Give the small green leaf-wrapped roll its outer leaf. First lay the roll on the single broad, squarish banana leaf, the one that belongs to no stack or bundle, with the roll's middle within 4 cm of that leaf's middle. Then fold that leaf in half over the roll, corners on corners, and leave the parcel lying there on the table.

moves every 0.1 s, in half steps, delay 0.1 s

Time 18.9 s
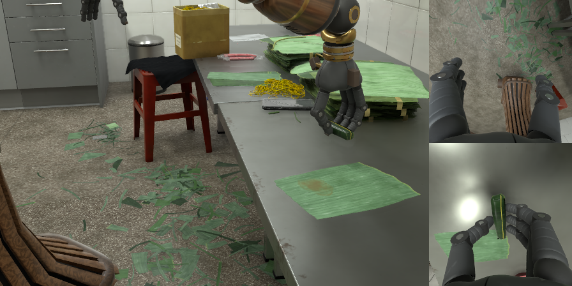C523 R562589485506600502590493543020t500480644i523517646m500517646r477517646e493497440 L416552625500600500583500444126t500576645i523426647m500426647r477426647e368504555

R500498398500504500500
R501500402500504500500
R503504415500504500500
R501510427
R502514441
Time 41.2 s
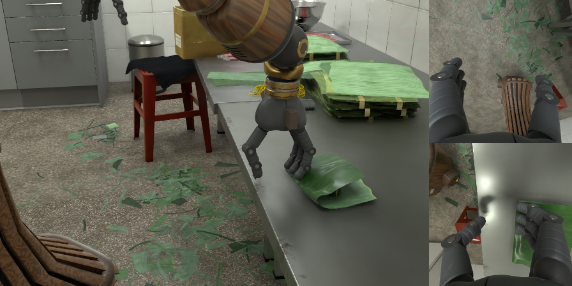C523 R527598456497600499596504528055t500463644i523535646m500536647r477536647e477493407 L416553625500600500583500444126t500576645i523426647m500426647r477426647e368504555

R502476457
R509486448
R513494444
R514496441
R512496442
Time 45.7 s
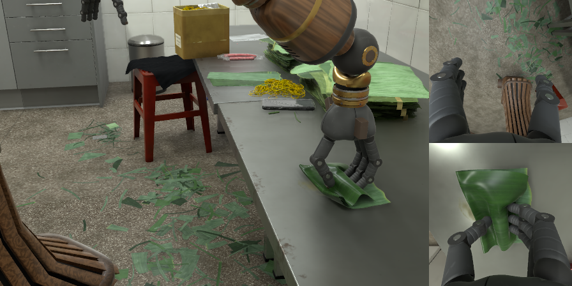C523 R556599447500600500598500521028t500476644i523522646m500522646r477523646e492492421 L416553625500600500583500444126t500576645i523426647m500426647r477426647e368504555

R501446497t500471502i500529501m500529501r500529501
R497432499t500473501i500526500m500526500r500525500
R482428501t500482499
R463434503m500507499
R442450504r500502499
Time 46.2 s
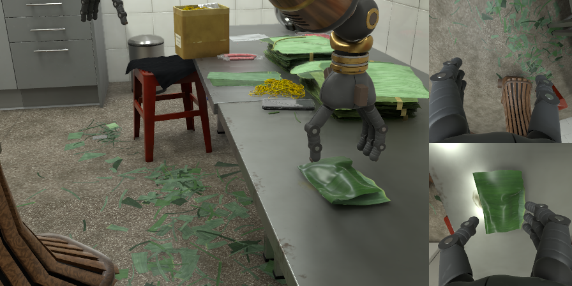C523 R553582448501600499598499521087t500448645i523552647m500552647r477552647e493479404 L416553625500600500583500444126t500576645i523426647m500426647r477426647e368504555

R428468503
R428476503
R437480507
R447484508t500499500
R458488504
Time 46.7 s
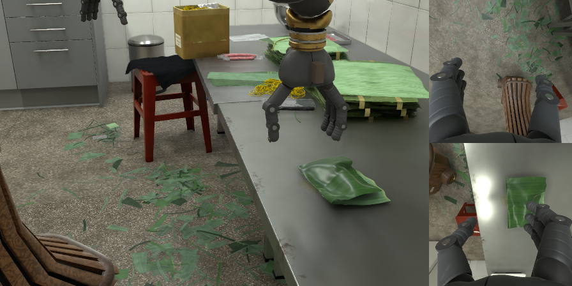C523 R536575448501600500598499521089t500446645i523553647m500553647r477553647e493468394 L416553625500600500583500444126t500576645i523426647m500426647r477426647e367504555

R475492501
hold
hold
R501500497 L502500499
hold
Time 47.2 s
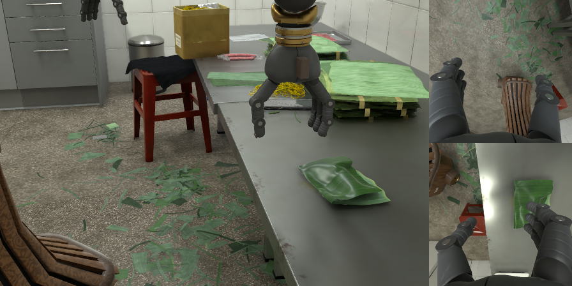C523 R531574449500600500598500521089t500446645i523553647m500553647r477553647e494464392 L416552625500600500583500444126t500576645i523426647m500426647r477426647e367504555

hold
hold
R500500500
hold
hold
hold
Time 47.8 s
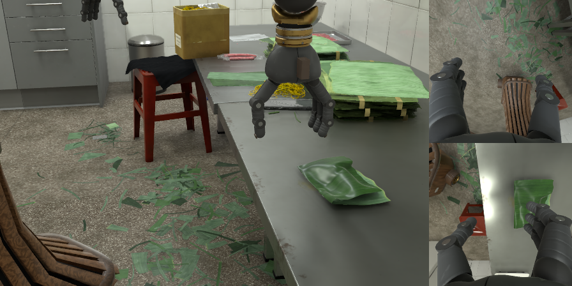C523 R531574449500600500598500521089t500446645i523553647m500553647r477553647e494463392 L416553625500600500583500444126t500576645i523426647m500426647r477426647e368504555

L499498498
hold
hold
hold
hold
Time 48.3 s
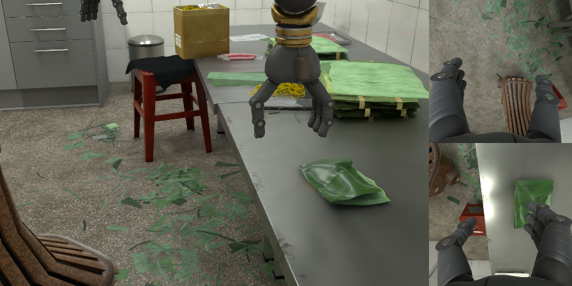C523 R531574449500600500598500521089t500446645i523553647m500553647r477553647e494463392 L416553625500600500583500444126t500576645i523426647m500426647r477426647e367504555

hold
hold
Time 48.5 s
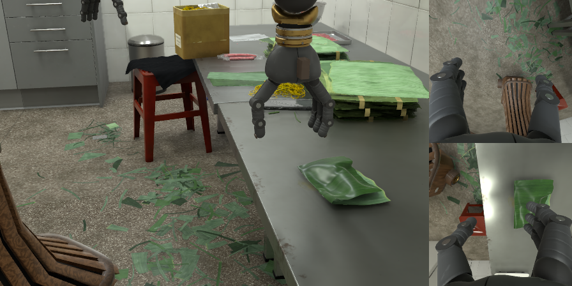C523 R531574449500600500598500521089t500446645i523553647m500553647r477553647e494463392 L416553625500600500583500444126t500576645i523426647m500426647r477426647e368504555

hold
hold
hold
hold
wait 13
L500500500
done
